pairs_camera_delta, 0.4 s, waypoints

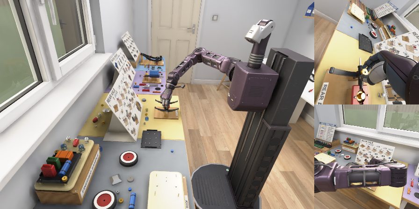R 65 10 1259, -3 86 50, -52 41 -75, 14, tips 13 25 104, 20 52 105, 5 52 104, -9 35 47, -18 35 43. Base. Camera 734, 3 -86 -50

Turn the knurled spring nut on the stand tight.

position x=+0 y=+0 z=+0 rotation rx=+0.3 ry=-5.1 rz=-3.4 grip=+7 thumb thumb_x=+0 thumb_y=-4 thumb_z=+0 index index_x=+0 index_y=+4 index_z=+0 middle middle_x=+0 middle_y=+4 middle_z=+0 ring ring_x=+1 ring_y=-1 ring_z=+1 little little_x=+0 little_y=-1 little_z=+0
